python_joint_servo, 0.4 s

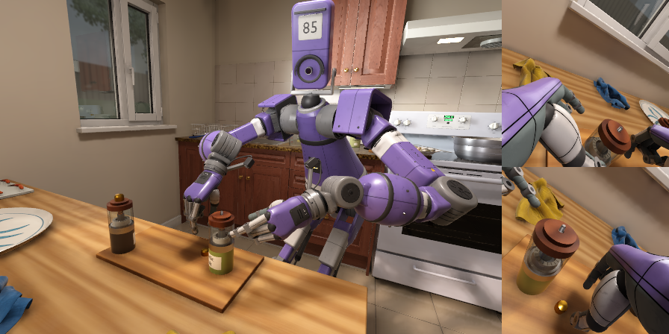R joints 96 16 -71 92 36 -78 54, 584 51 88, 2 1 -100, 96 27 2, 24, tips 15 20 125, 15 74 125, 6 43 74, -10 40 66. L joints 41 55 -19 117 43 -33 88, 561 188 136, 37 -81 -45, -91 -42 1, 53, tips 15 0 124, 15 -93 125, 6 -43 74, -10 -40 66. Torso joints 372. Base. Camera 871 561 368, -64 -74 -21, -76 65 3
right.servo_j([1.669, 0.277, -1.235, 1.606, 0.620, -1.367, 0.937])
right.gripper.move(0.024)
right.move_thumb(0.015, 0.020, 0.125)
right.move_index(0.015, 0.074, 0.125)
right.move_middle(0.006, 0.043, 0.074)
right.move_ring(-0.010, 0.040, 0.066)
left.servo_j([0.714, 0.961, -0.323, 2.041, 0.756, -0.570, 1.528])
left.gripper.move(0.053)
left.move_thumb(0.015, 0.000, 0.124)
left.move_index(0.015, -0.093, 0.125)
left.move_middle(0.006, -0.043, 0.074)
left.move_ring(-0.010, -0.040, 0.066)
torso.move(0.372)
base.move(0.000, 0.000, 0.000)

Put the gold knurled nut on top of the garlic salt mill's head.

right.servo_j([1.671, 0.276, -1.235, 1.608, 0.621, -1.370, 0.937])
right.gripper.move(0.025)
right.move_thumb(0.015, 0.019, 0.125)
right.move_index(0.015, 0.075, 0.125)
left.servo_j([0.650, 0.986, -0.346, 1.968, 0.842, -0.333, 1.473])
left.move_ring(-0.010, -0.041, 0.066)
